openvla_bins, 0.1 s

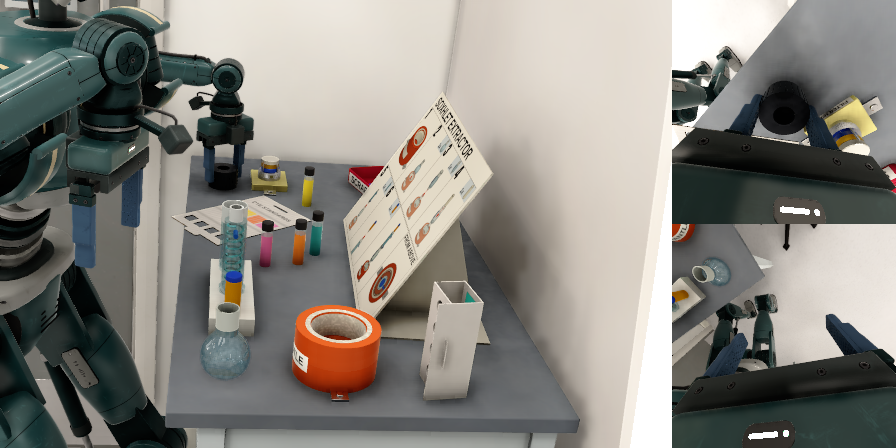R -256 12 1012, -11 92 38, -19 36 -91, 110. L -236 -106 1877, -10 92 38, 76 -18 63, 59. Base. Camera 1539, 10 -92 -39

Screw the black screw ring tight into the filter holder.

128 128 128 128 128 128 255 129 120 125 128 127 128 123 128 128 128
